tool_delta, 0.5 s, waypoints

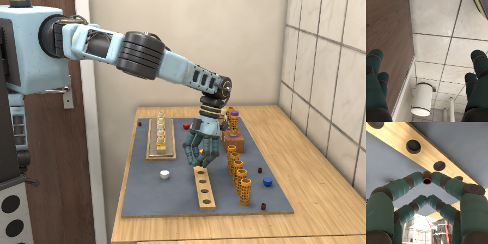R 42 489 1028, -24 94 -23, 69 -1 -73, 7, tips 19 -12 130, 19 12 130, -19 7 129, -19 -7 128. L -712 877 1454, -29 95 11, 7 14 -99, 112, tips 19 66 131, 19 -66 131, -19 -66 131, -19 66 131. Base. Camera 1463, 0 34 94, 100 0 0

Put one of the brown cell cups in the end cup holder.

R519337452476500430493t500504498i500494498m500498499r500502499 L500500500500500500500 B500500500
